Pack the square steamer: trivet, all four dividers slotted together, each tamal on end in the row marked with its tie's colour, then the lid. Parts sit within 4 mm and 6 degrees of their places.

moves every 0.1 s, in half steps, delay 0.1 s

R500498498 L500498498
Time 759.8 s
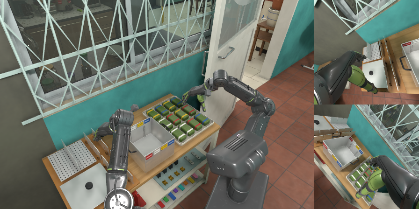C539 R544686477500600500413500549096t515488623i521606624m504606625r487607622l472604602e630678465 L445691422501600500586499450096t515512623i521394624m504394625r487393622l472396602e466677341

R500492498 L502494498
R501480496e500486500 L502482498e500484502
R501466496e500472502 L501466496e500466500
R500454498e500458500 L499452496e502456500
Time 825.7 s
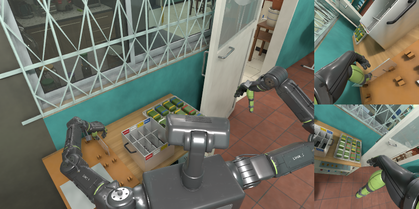C539 R596660453499600500472500596096t515488623i521606624m504606625r487607622l472604602e649653384 L412745479497599516422508438018t515470624i524437625m507436625r490460566l479461560e412693387

L499510496
L499520496
L499526496
L501528496
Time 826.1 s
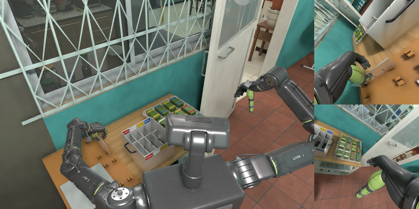C539 R596660453499600500472500596096t515488623i521606624m504606625r487607622l472604602e649653384 L412747479497599517422509438018t515470624i524437625m507436625r490460566l479461560e412695387

L500524498
L500518498502500500500
L500510498
hold
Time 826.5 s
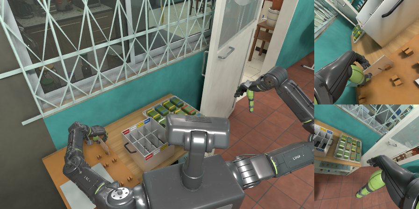C539 R596660453499600500472500596096t515488623i521606624m504606625r487607622l472604602e649653384 L413753479498598517422509438018t515470624i524437625m507436625r490460566l479461560e414697387

L500500498
Lt500495500i500505500m500505500e498492502
hold
L498496498t500495500i500506500m500506500
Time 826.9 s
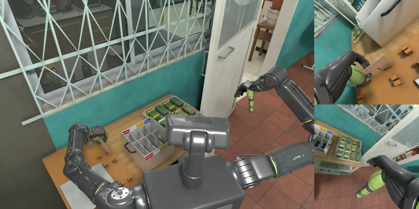C539 R596660453499600500472500596096t515488623i521606624m504606625r487607622l472604602e649653385 L413754478498598518422509438016t515469624i524438626m507437626r490460566l479461560e414697388

Lt500496500i500506500m500506500
Lt500496500i500506500m500506500
Lt500496500i500506500m500506500
Lt500496500
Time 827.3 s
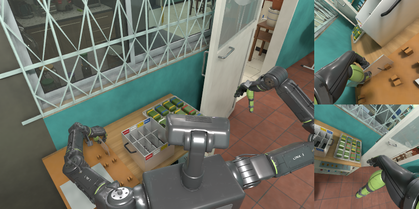C539 R596660453499600500472500596096t515488623i521606624m504606625r487607622l472604602e649653385 L413754479498598518422509438002t515463624i524446626m507445626r490460566l479461560e413697388

Lt500497499i499503499m499502499
Lt501491496i498505497m499504497r500500498l500499498
Lt501486494i498507496m499506496r500500497l501500497
Lr500500497l501500497
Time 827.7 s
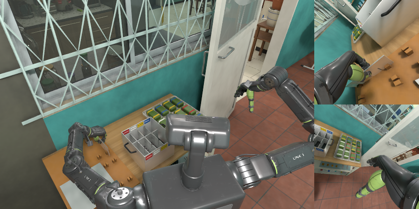C539 R596660453499600500472500596096t515488623i521606624m504606625r487607622l472604602e649653385 L413754478498598518422509438000t515462624i524448626m506448626r490460566l479461559e413697387

L500496498t501486495r500500497l501499497
L500490498m500506497r500500497l501500498
L500482498r500500497l500500498
L500468498r500500497l500500498
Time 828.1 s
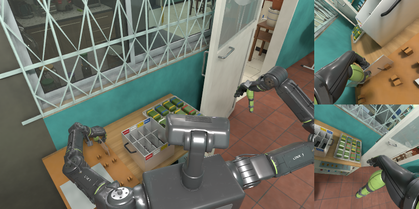C539 R596660453499600500472500596096t515488623i521606624m504606625r487607622l472604602e649653385 L413754478498598518422509438000t515461624i524448625m506448625r490460562l479460556e413697387

L500452498
L500432498r500499497l500499498
L502418500500498500500
L506408499500494500500
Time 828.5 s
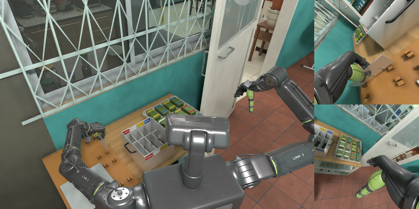C539 R596660453500600500472500596096t515488623i521606624m504606625r487607622l472604602e649653385 L413744478498598518422509438000t515461624i524448625m507448625r490460558l479460553e410693386

L514402496500490498500r499499499l500499499
L523404494502484498500e472456478
L536414495502478500500e474458476
L551434492500472500500r500498499
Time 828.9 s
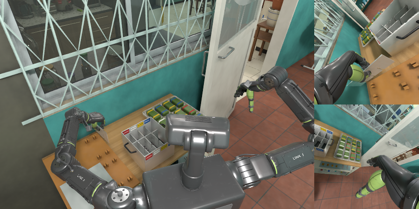C539 R596660453499600500472500596096t515488623i521606624m504606625r487607622l472604602e649653384 L416724478497598517427510432000t515461624i524448625m507448625r490459557l478459552e406685382

L565454490500468498500
L577478488500466498500
L585490487500464498500
L591496486500464498500
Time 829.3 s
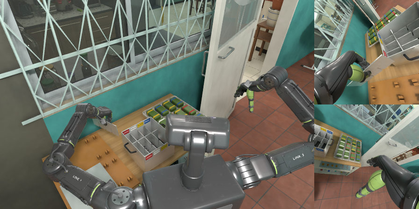C539 R596660453500600500472500596096t515488623i521606624m504606625r487607622l472604602e649653384 L429715476493598516444509418000t515461624i524448625m507448625r490457556l478459551e402679378

L591496486500464498500
L591498486500464498500
L591498486500462500500
L591498486500462500500
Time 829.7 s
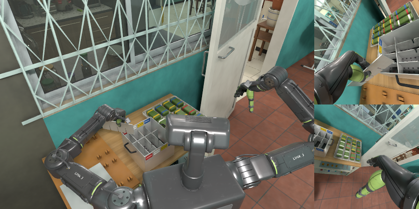C539 R596660453499600500472500596096t515488623i521606624m504606625r487607622l472604602e649653384 L448715474489599513468509406000t515461624i524448625m507448625r490457556l478459551e404677381

L589498486500462498500e549490557
L589498484500462498500e555488558
L589498484500462500500
L589498486500462500500
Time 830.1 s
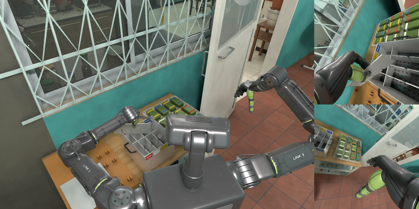C539 R596660453500600500472500596096t515488623i521606624m504606625r487607622l472604602e649653384 L468715471486599509496508400000t515461624i524448625m507448625r490457556l478459551e414676393

L587498487500464500500
L581498486500468500500
L571498487500470500500e579492542
L551498490500478500500
